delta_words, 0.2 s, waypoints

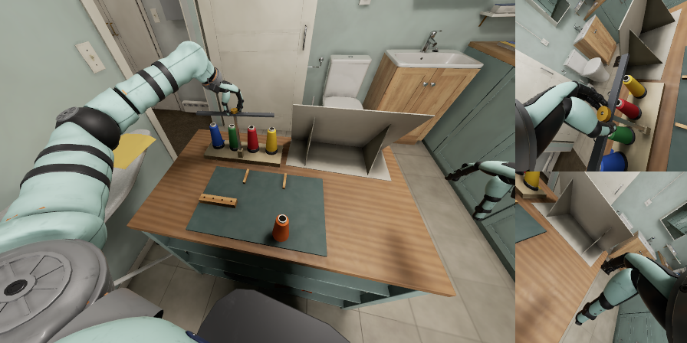R 425 326 207, 0 100 0, 21 0 98, 81, tips 13 -10 103, 18 89 104, 3 90 105. L -101 308 575, -1 100 -1, -70 -1 -71, 32, tips 13 -17 104, 20 -62 106, 5 -62 105. Base. Camera 559, -4 74 67, 100 5 0

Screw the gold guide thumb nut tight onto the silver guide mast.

R right 2 down 1 away 1 tipaway 0t500500500 L right 2 up 1 away 1 ccw 25 open 1t499501500i500500500m501500500 B501500500
